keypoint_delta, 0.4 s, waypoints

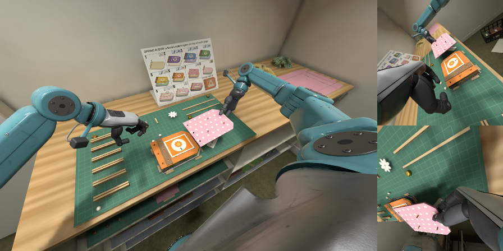R 143 399 439, -61 8 -79, 7 100 4, 0, tips 16 39 124, 21 52 126, 4 53 124. L -186 370 281, 0 100 0, -77 0 -63, 17, tips 17 -24 106, 17 -67 108, 6 -44 74. Base. Head -37 47. Camera 496, 0 73 68, 100 0 0

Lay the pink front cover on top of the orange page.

R500500500500500500500500500t506534482i498475486m501491495 L562563556500500509501500492t501497500i500500500m500500500 B500500500
